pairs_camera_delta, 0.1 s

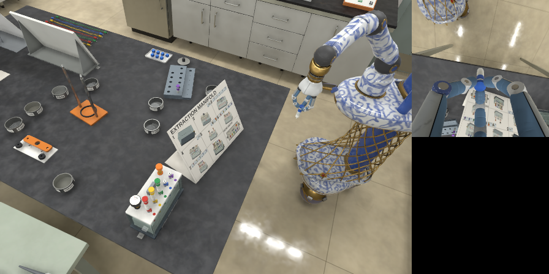R 414 -135 1182, -5 62 78, -70 54 -47, 14, tips 0 -15 146, 12 8 146, -14 8 146. Base. Camera 1924, 4 -63 -78

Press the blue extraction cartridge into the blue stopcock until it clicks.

position x=+0 y=+0 z=+0 grip=-14 thumb thumb_x=+0 thumb_y=+15 thumb_z=-8 index index_x=-18 index_y=-12 index_z=-12 middle middle_x=+19 middle_y=-11 middle_z=-12 | base forward=-2 left=+6 turn_left=+0.0
